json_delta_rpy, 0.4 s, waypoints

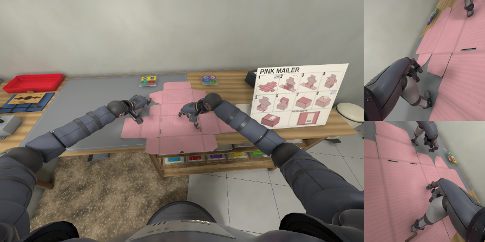R 566 -47 13, 0 0 -100, 67 74 0, 74, tips 14 -14 122, 14 105 124, 6 44 75, -10 40 66, -21 39 60. L 662 197 9, 37 5 -93, -76 59 -27, 34, tips 14 -13 110, 15 -81 111, 6 -43 75, -10 -40 66, -21 -39 60. Base. Head -2 52. Camera 124 -2 579, 62 -2 -79, -3 -100 0

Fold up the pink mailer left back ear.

{"right": {"position": {"x": -1.0, "y": 31.0, "z": -3.5}, "rotation": {"roll": 0.1, "pitch": 0.2, "yaw": 0.1}, "grip": 0.62, "thumb": {"thumb_x": 3.0, "thumb_y": 5.0, "thumb_z": 2.0}, "index": {"index_x": 2.8, "index_y": -1.5, "index_z": 0.2}, "middle": {"middle_x": 0.0, "middle_y": 0.0, "middle_z": -0.1}, "ring": {"ring_x": -0.1, "ring_y": -0.7, "ring_z": 0.3}, "little": {"little_x": 0.2, "little_y": 0.0, "little_z": -0.2}}, "left": {"position": {"x": 0.4, "y": -0.4, "z": -3.7}, "rotation": {"roll": -0.2, "pitch": 0.0, "yaw": 0.0}, "grip": 0.36, "thumb": {"thumb_x": 2.7, "thumb_y": 0.9, "thumb_z": 1.0}, "index": {"index_x": 0.0, "index_y": -0.2, "index_z": 0.0}, "middle": {"middle_x": 0.0, "middle_y": 0.0, "middle_z": 0.1}, "ring": {"ring_x": 0.0, "ring_y": 0.0, "ring_z": 0.1}, "little": {"little_x": -0.2, "little_y": 0.4, "little_z": -0.1}}}
